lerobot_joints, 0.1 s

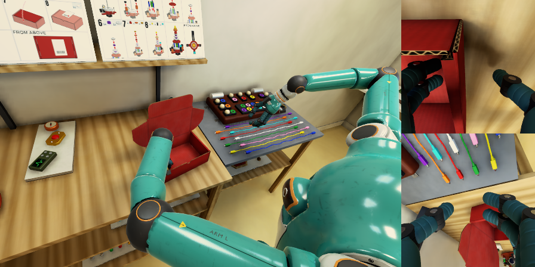R joints 53 109 -41 129 92 -48 -91, 437 -331 195, 41 21 -89, -68 72 -15, 35, tips 0 -27 145, 12 26 147, -12 26 146. L joints 87 38 -73 72 72 -70 -54, 614 102 31, 20 -5 -98, 30 95 1, 62, tips 0 40 145, 12 -40 146, -12 -40 147. Torso joints 445. Base. Camera 237 421 701, 39 -64 -66, -76 -63 15
{"right_j1.pos": 53.0, "right_j2.pos": 109.3, "right_j3.pos": -41.3, "right_j4.pos": 129.0, "right_j5.pos": 92.2, "right_j6.pos": -47.6, "right_j7.pos": -90.5, "right_grip.pos": 28, "right_thumb_x.pos": 0.0, "right_thumb_y.pos": -26.6, "right_thumb_z.pos": 145.2, "right_index_x.pos": 11.5, "right_index_y.pos": 25.9, "right_index_z.pos": 146.9, "right_middle_x.pos": -11.5, "right_middle_y.pos": 26.0, "right_middle_z.pos": 146.2, "left_j1.pos": 87.1, "left_j2.pos": 38.4, "left_j3.pos": -73.1, "left_j4.pos": 71.6, "left_j5.pos": 72.3, "left_j6.pos": -70.3, "left_j7.pos": -53.8, "left_grip.pos": 49, "left_thumb_x.pos": 0.0, "left_thumb_y.pos": 39.7, "left_thumb_z.pos": 145.5, "left_index_x.pos": 11.5, "left_index_y.pos": -39.7, "left_index_z.pos": 146.3, "left_middle_x.pos": -11.5, "left_middle_y.pos": -39.5, "left_middle_z.pos": 146.8, "t1.pos": 444.7, "forward.pos": 0.0, "left.pos": 0.0, "turn_left.pos": 0.0}

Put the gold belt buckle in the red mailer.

{"right_j1.pos": 53.0, "right_j2.pos": 109.3, "right_j3.pos": -41.3, "right_j4.pos": 129.0, "right_j5.pos": 92.2, "right_j6.pos": -47.6, "right_j7.pos": -90.5, "right_grip.pos": 28, "right_thumb_x.pos": 0.0, "right_thumb_y.pos": -26.9, "right_thumb_z.pos": 145.3, "right_index_x.pos": 11.5, "right_index_y.pos": 25.8, "right_index_z.pos": 147.2, "right_middle_x.pos": -11.5, "right_middle_y.pos": 26.4, "right_middle_z.pos": 146.2, "left_j1.pos": 87.7, "left_j2.pos": 38.4, "left_j3.pos": -72.8, "left_j4.pos": 72.2, "left_j5.pos": 72.4, "left_j6.pos": -71.2, "left_j7.pos": -53.2, "left_grip.pos": 49, "left_thumb_x.pos": 0.0, "left_thumb_y.pos": 39.6, "left_thumb_z.pos": 145.4, "left_index_x.pos": 11.5, "left_index_y.pos": -39.1, "left_index_z.pos": 146.3, "left_middle_x.pos": -11.5, "left_middle_y.pos": -40.1, "left_middle_z.pos": 146.5, "t1.pos": 444.8, "forward.pos": -0.1, "left.pos": 0.1, "turn_left.pos": 0.0}
